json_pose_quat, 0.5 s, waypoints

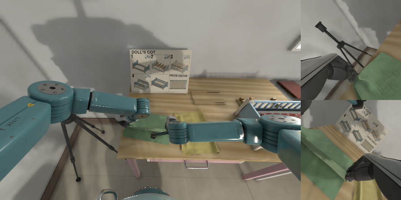R 420 -94 844, 0 1 -100, 99 -14 0, 0, tips 18 46 125, 23 54 127, 5 46 124. L 455 132 845, 0 -1 -100, -22 -98 0, 0, tips 16 -50 124, 23 -56 127, 5 -43 123. Base. Head 0 49. Camera 127 0 1420, 66 0 -75, 0 -100 0
{"right": {"position": [0.420, -0.094, 0.844], "rotation": [0.002, -0.754, -0.657, -0.001], "gripper": 0.000, "thumb": [0.018, 0.046, 0.125], "index": [0.023, 0.054, 0.127], "middle": [0.005, 0.046, 0.124]}, "left": {"position": [0.455, 0.132, 0.845], "rotation": [0.003, 0.994, -0.112, 0.002], "gripper": 0.000, "thumb": [0.016, -0.050, 0.124], "index": [0.023, -0.056, 0.127], "middle": [0.005, -0.043, 0.123]}, "base": [0.000, 0.000, 0.000], "head": [-0.001, 0.849]}

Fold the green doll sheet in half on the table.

{"right": {"position": [0.401, -0.092, 0.806], "rotation": [0.002, -0.754, -0.656, -0.001], "thumb": [0.019, 0.077, 0.110], "index": [0.019, 0.031, 0.116], "middle": [0.005, 0.038, 0.120]}, "left": {"position": [0.437, 0.136, 0.807], "rotation": [0.002, 0.994, -0.112, 0.002], "thumb": [0.020, -0.084, 0.104], "index": [0.019, -0.027, 0.113], "middle": [0.005, -0.036, 0.117]}}
